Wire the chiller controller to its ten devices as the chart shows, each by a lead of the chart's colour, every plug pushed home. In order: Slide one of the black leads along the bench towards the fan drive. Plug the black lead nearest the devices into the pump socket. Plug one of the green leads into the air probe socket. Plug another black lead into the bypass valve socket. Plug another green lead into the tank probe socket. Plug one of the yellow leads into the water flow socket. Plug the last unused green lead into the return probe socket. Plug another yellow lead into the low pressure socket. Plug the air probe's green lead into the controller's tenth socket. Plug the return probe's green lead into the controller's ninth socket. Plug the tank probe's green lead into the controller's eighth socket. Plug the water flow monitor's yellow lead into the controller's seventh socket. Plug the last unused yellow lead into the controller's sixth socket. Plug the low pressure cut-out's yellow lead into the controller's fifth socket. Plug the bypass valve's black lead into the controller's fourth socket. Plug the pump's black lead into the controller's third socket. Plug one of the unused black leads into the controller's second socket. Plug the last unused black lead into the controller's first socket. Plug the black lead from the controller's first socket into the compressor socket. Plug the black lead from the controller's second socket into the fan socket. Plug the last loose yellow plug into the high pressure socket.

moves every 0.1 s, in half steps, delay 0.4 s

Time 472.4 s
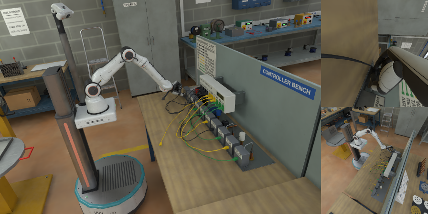C528 R533725711577562518477500597008t524545655i526588656m509562605r486559592l469556583e433601645

Rr500499501
Rt500503500i500497500
Rt500505500i500495500
hold
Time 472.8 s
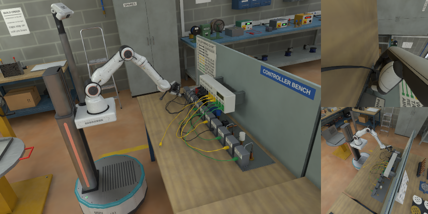C528 R530725711576563517478500598008t524545655i525588656m509562605r486558593l470556584e432599645

Rt500499500i500495500
Ri501495500
Ri501495500
Ri501495500
Ri500495500
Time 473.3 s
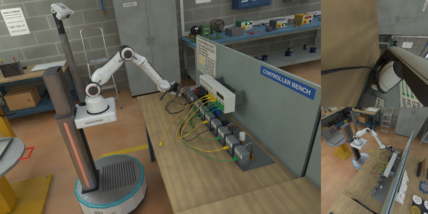C528 R530725711576563517478500598002t524549655i525584657m509562605r486557594l470556584e432599645

Rt500505498i500497498
Rt502514494i502490493m500500496r500500497l500500497
Rt503521490i504484489m500499495r500500496l501500496
Rt503523489i504481487m500500495r500500496l501501496
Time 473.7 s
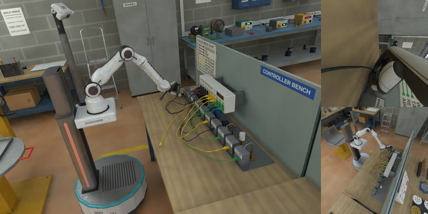C528 R530725711576563517478500598003t524546655i526579657m509562605r486557594l470556584e431599645

Ri504480487m500500495r500500496l501501496
R503496500t503523489m500500495r500500496l501501496
R506496500m500500496r500501496
R510494502m500500496r500501496l500501497
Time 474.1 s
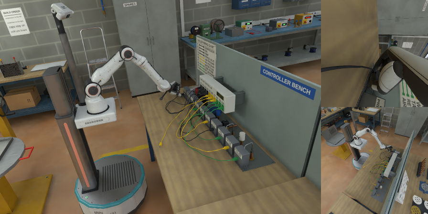C528 R530725711576563517478500598002t524547655i526579657m509561601r486557590l470556581e432599645

R515494502m500500496r500501496l500501497
R518492503
R521492503i503480488m500501496r499501497l500501497
R522494504
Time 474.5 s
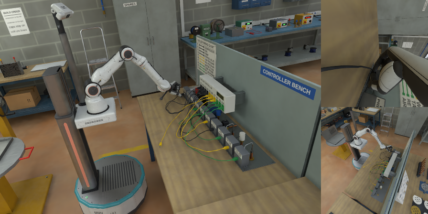C528 R530725711576563517478500598002t525547655i527579657m509561596r486557586l470557577e432600645

R521494503
Rm500502499r500502498l500501499
hold
hold
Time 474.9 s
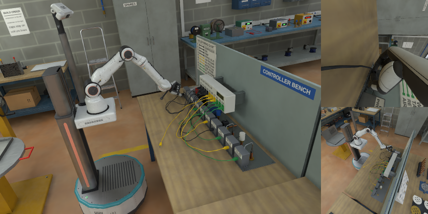C528 R532725712576563517478501598002t526547655i526579656m509562591r486558581l469558573e432601646

hold
hold
hold
hold
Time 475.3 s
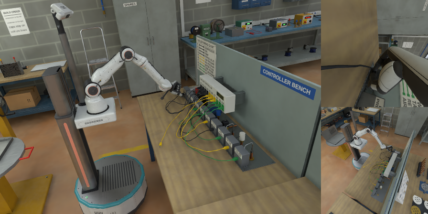C528 R533725712576563517478501598003t527547655i526579656m509564589r486560580l469560572e432601646

R516498500
R517500501
R518500503
R520500504
R518496505
R515494505
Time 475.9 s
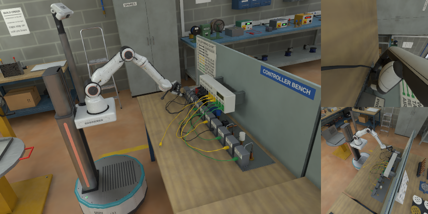C528 R533725712576563517478501598003t527547655i526579656m509564589r486560579l469560572e433601646

R517492504
R518490503
R518490500
R510494496
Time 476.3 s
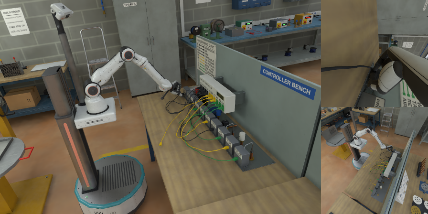C528 R533725712576563516478501598003t528547655i526579656m509564589r486560579l469560572e432601646

R512494495
R515494492
R512498492
R512500492
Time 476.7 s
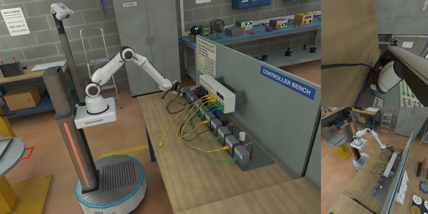C528 R534724713576563517478501598003t528547655i526579656m509564589r486560579l469560572e433601646

R513502494
R514504495
R514502498
R514500498
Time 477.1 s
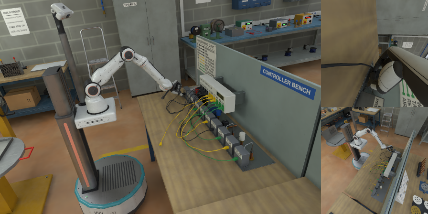C528 R534724712576563517478501597003t528548655i526579657m509564589r486560579l469560572e433601646

R514498498
hold
hold
R507498496
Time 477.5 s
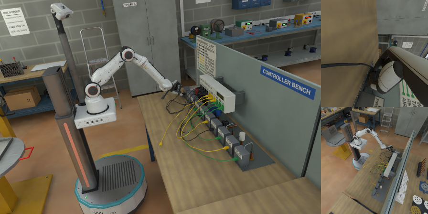C528 R534724712576563517478501598003t528548655i526579656m509564589r486560579l469560572e433601646

R502498496t499517492i503484492r500501500
R500498497t500506498i501494498
Rt500499500i500501500r500499500
Rt500498500r500499500
Rt500497500i500502500
Rt500497500i500502500
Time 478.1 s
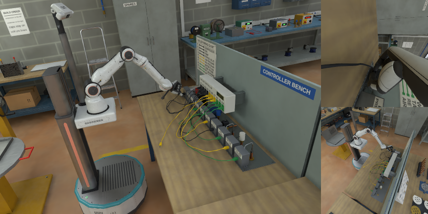C528 R534724712576563517478500598003t528548655i526579657m509564589r486560579l469560572e433601646

Ri500502500
hold
R497496497t500501500
R495488497t500502500
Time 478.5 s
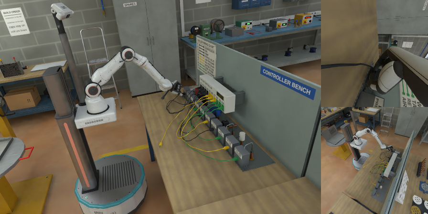C528 R534724712576563517478500598006t528545655i526581657m509564589r486560580l469560572e433601646

R489480496
R482470497t499502500i499502500m500499503r500499502l500499502
R472464495t497501500m500498509r500498506l501498505
R459460496t497501500m500497511r500499505l501496506
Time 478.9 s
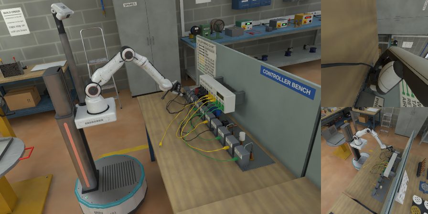C528 R534724712576563517478500598007t529545655i526583657m509564589r486560580l469560572e432600645

R443462499t498499500i500503500m500497507r500499509l501498507
R426458501t499497500i500504500m500498505
R412454497m500500503r500499506l500500504
R406450484500502503500t499498500m500500503
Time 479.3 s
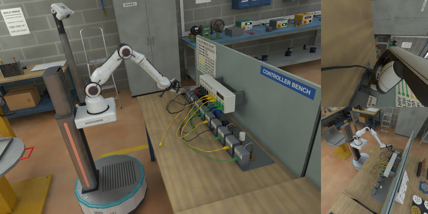C528 R528717712576563517478500598005t526547655i525585657m509562597r486558585l469557577e427593644

R411452469498506504500m500501503r499500503l500500502
R417452453498508504500l501500502
R423454442500510506500m500501502
R426456434500512506500
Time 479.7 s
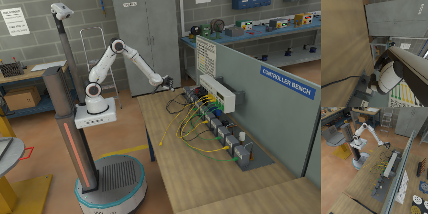C528 R510707711576563517479500598009t525544655i525589657m509560603r486557592l469556582e414580642

R431460430498514504500
R440466422498518504500
R452472412501520504500
R470486404500524506500
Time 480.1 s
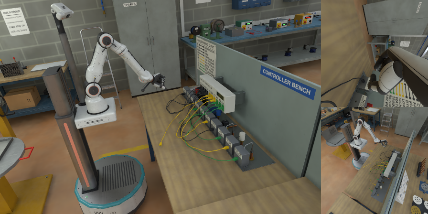C528 R495698701575565512484499599010t525544655i525589657m509561605r486557594l470556584e401571636

R486498398500528506500
R507504398498530507500
R522506398498532507500
R529508400500532506500
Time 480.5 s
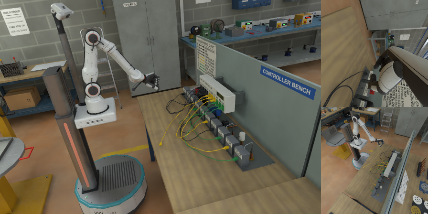C528 R482691681574567502499498600010t525544655i525589657m509561605r486557594l470556584e380562625

R528508398498532504500
R527506397498532504500
R523504395498532504500
R519506394500532503500
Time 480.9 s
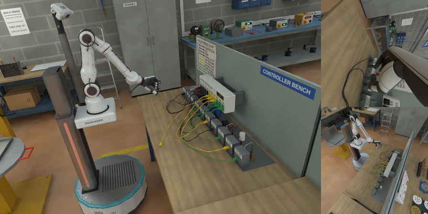C528 R485693658570570487521497598010t525544655i525589657m509561605r486557594l470556584e377561621

R514506395500532503500
R509506394498534504500
R504504395498534504500
R499504392500532503500
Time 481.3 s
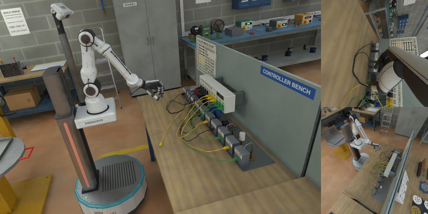C528 R489695636563573473542497591010t525544655i525589657m509561605r486557594l470556584e378562619

R494504393500532503500
R489504393501532504500
R483504395501532504500
R479506397500532503500
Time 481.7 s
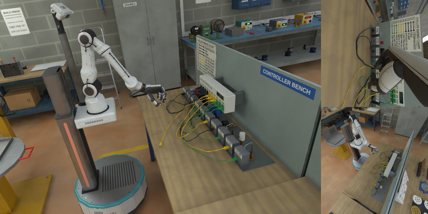C528 R489696613553575461561498579010t525544655i525589657m509561605r486557594l470556584e378562617

R474506398500534503500
R479506397500534503500
R486504396501532502500
R494506393501530502500
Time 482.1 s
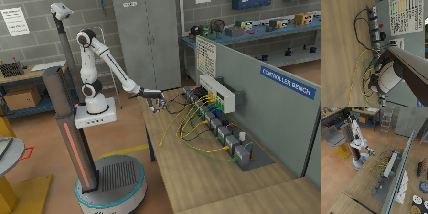C528 R485698590541577452578498563010t525544655i525589657m509561605r486557594l470556584e378562614

R499508389501530502500
R503512391500530503500
R502516392500528503500
R499522395503526503500
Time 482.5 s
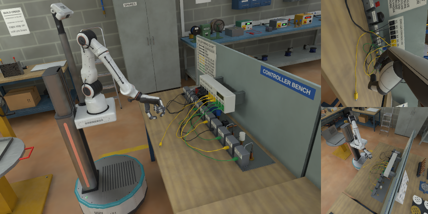C528 R481700567529579446590497544010t525544655i525589657m509561605r486557594l470556584e381563610

R498526398504526502500
R499528411501522502500
R498526430501518502500
R498518452500512500500
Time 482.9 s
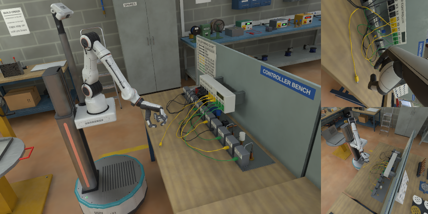C528 R480704544516582444597498525010t525544655i525589657m509561605r486557594l470556584e388566602

R496510469499508498500
R498504486
hold
R499498498498500501500
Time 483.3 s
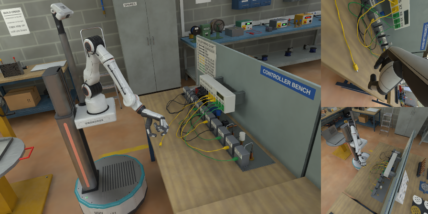C528 R480710529507583445599499512010t525544655i525589657m509561605r486557594l470556584e395570594

hold
hold
hold
hold
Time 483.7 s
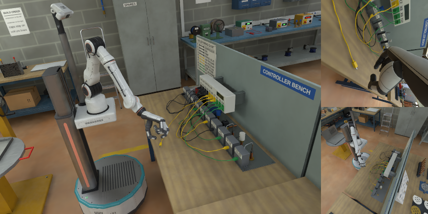C528 R479711527506583445599499510010t525544655i525589657m509561605r486557594l470556584e396571593

R500498503
hold
R500498503
hold
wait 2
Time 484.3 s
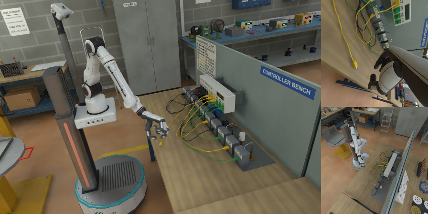C528 R479711527506583445599499510010t525544655i525589657m509561605r486557594l470556584e396571593

R500502506497502500500t500501499i500499499
R499506508494504500500
R501514513490508501500i500499500
R502518514487512501500t500501500
R503522521484514500500
R501524523482518500500
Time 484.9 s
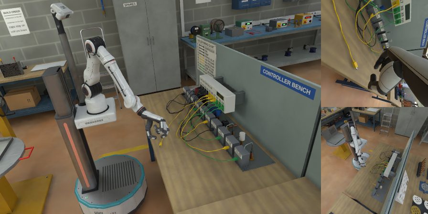C528 R480711528505582443600499509009t525544654i525589656m509561605r486557594l470556584e396571593

R501528523477520501500
R500532524477520501500
R501532526477520501500
R501532523480516501500
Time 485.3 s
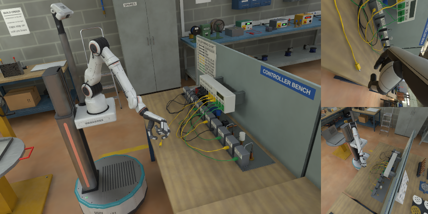C528 R480716531499576435600500498008t525545654i525588657m509561605r486557594l470556584e404574595

R500530516484512503500
R501530510489508502500
R501530504
R500526503
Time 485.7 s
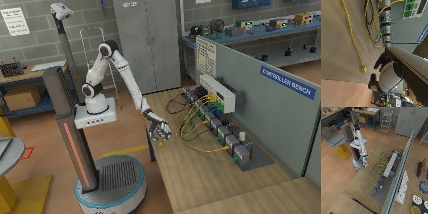C528 R480721535489566426599499485008t525545654i525588657m509561605r486557594l470556584e414579598

R498520501
R498510501
hold
hold
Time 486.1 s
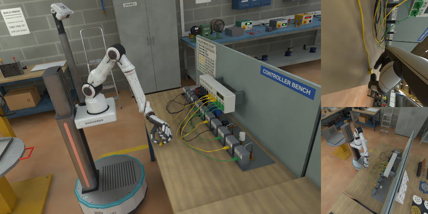C528 R480729537484561423598499480008t525545654i525588657m509561605r486557594l470556584e424587600

hold
R500500500
R500502500
R498504501
R498504501t500501500i500497500
Rt500504500i500495500
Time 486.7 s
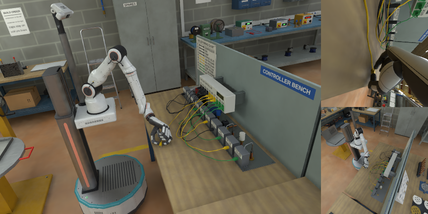C528 R480730537485561422598499480008t525545654i525588657m509561605r486557594l470556584e425589600

R497502500i500495500
Rt501504500i501494499
Rt501503500i501494499
hold
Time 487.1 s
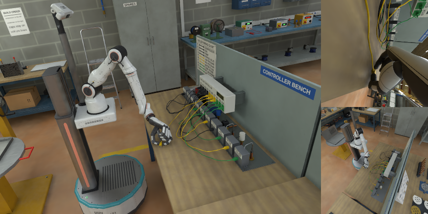C528 R480731537485561422598499480008t524545654i525587657m509561605r486557594l470556584e426589600

Rt500498500i500499500
Rt501505497i501494496m500501498r500500498l500500499
Rt502513494i503487493m500500496r500500496l500500496
Rt503519490i504481489m500500495r500500496l501501496
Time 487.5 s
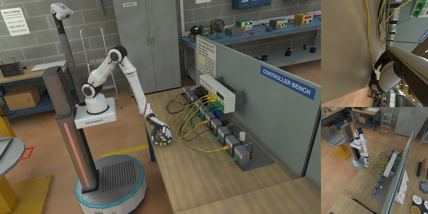C528 R480731537485561422598499480001t524549655i526582657m509561605r486557594l470556584e426589600

Rt502517492m500500495r500500496l501501496
Rt502518492i503481490m500500495r500500496l501501497
Rm500500496r500501496l501501497
R496504501m500500496r500501496l500501497
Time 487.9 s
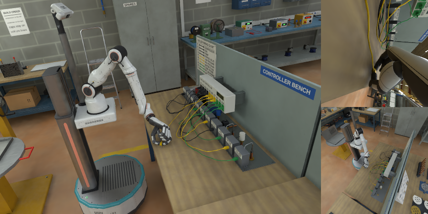C528 R480731537485561422598499480000t524551653i526581656m509562602r486557591l469556582e426589599

Rm500500496r500501496l500501497
R498498501500500500500m500500496r500501496l500501497
R497492500m500500496r500501496l500501497
R496484501t503517492i503483490m500501497r500501497l500501497
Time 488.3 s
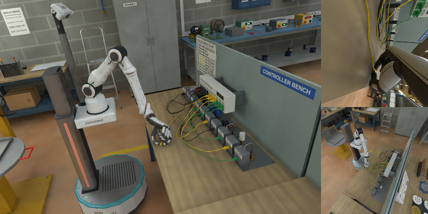C528 R480731537485561422598499480000t524551654i526581656m509562596r486557587l470558577e426589600

R497470505t502513494i502487493m500501497r500501497
R499458511500496500500t502509496i502491495m500501497r500501497l500501498
R501448523500490497500i502491495m500502498r499502498
R502444538500486497500r499502499
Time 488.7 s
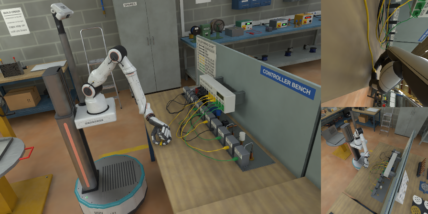C528 R480730537485561422598499480000t524551654i526580656m509562591r486558582l469559574e425588600

R505436554500478494500l501500501
R506432564501474492500t502511495i502489494m500500501l501499501
R504428571499472490500t502513494i502487493
R506426574499470490500t502515493i502485492
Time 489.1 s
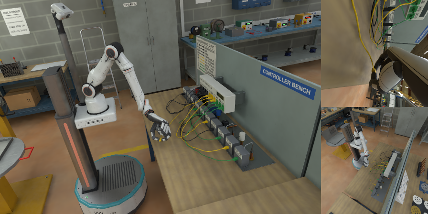C528 R481721541490561422599497485000t524551654i526581656m509564588r486560579l469560571e417580604

R509428572501470489500t503517492i503483490
R514432568499470487500t503519491i504482489
R528438569499470487500
R542446569501470489500
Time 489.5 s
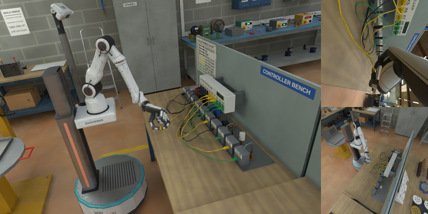C528 R483705555510561421599491505000t524551654i526581656m509564589r485561579l469560572e401569611

R546460577501468492500
R541472584500468494500
R532484591500466497500
R525494595502466499500
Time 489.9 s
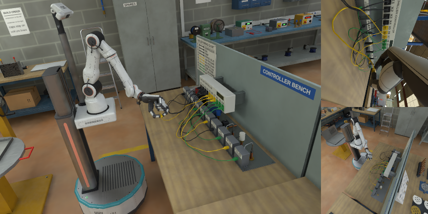C528 R490691571532558425595483528000t524551654i526581656m509564589r485561579l469559572e388564615

R519502598500464500500
R515506599501464502500
R507506600503466503500
R502506599503466503500
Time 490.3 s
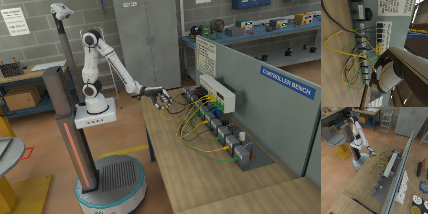C528 R499686590551556435585480549000t524551654i526581656m509564589r485561579l469559572e386563617

R496506599500466503500
R492506600500464503500
R486506600501464504500
R482506598501464504500
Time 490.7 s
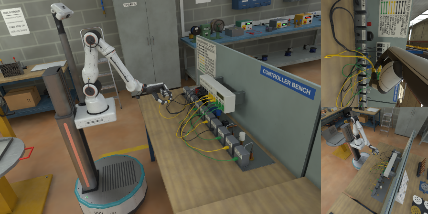C528 R502687612564556448571482568000t524551654i526581656m509564589r485561579l469559572e386563619

R476506598501464504500
R471508597500464506500
R470510593498464504500
R474512592498464504500
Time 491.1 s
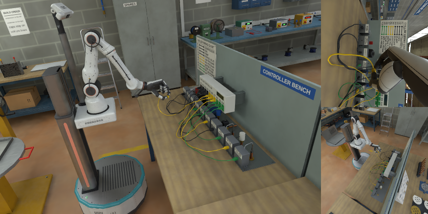C528 R501688635574558465552485584000t524551654i526581656m509564589r485561579l469559572e385563621

R491520593500464506500
R512526593497466505500
R527536588497468505500
R532542586497468505500
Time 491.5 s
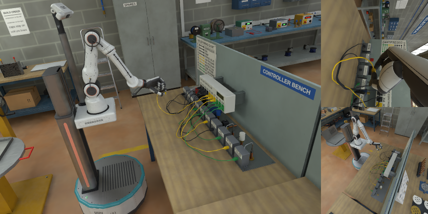C528 R495690657579559483530488595000t524551654i526581656m509564589r485561579l469559572e386563624

R539546581495470504500
R546546574497472503500
R554544565497474500500
R558540551497478500500
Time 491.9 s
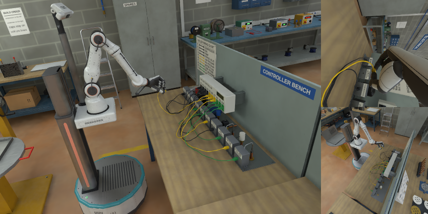C528 R498697677579561499507493599000t524551654i526581656m509564589r485561579l469559572e398568629

R560534538497482497500
R558528527497488497500
R543518516500492497500
R527510506500494497500
